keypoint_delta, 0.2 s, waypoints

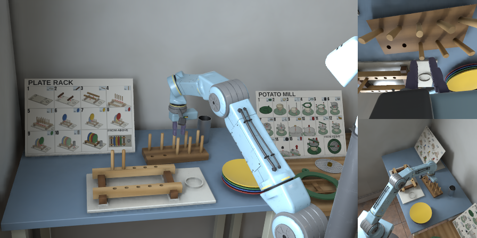R 32 665 1385, 0 100 -1, 92 0 39, 21. Camera 1638, 3 40 92, 100 -6 0

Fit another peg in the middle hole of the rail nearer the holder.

R501507498500500503500500503
